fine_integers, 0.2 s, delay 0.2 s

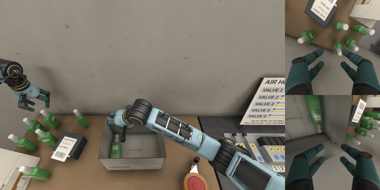R 428 119 226, 29 50 -82, -2 86 51, 40, tips 19 -28 131, 19 28 131, -19 28 131, -19 -28 131. L 500 492 266, 7 10 -99, -39 92 7, 44, tips 18 30 131, 19 -30 131, -19 -30 131, -19 30 131. Base. Head 0 49. Camera 132 3 757, 66 0 -75, 0 -100 0
42826,11913,22630,850,27452,7652,4026,1881,-2799,13102,1857,2847,13142,-1857,2755,13065,-1857,-2813,13117,50008,49178,26592,-6057,29912,1349,4398,1843,3020,13098,1857,-2998,13118,-1857,-2992,13090,-1857,2976,13090,0,0,0,5,8505

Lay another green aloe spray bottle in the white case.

42831,11954,22623,845,27463,7662,4004,1880,-2826,13080,1857,2840,13147,-1857,2783,13070,-1857,-2765,13081,52910,55830,20708,-14425,24763,2648,4372,1843,3024,13096,1857,-3001,13112,-1857,-3050,13085,-1857,2929,13086,9,-3,-1,-11,8502
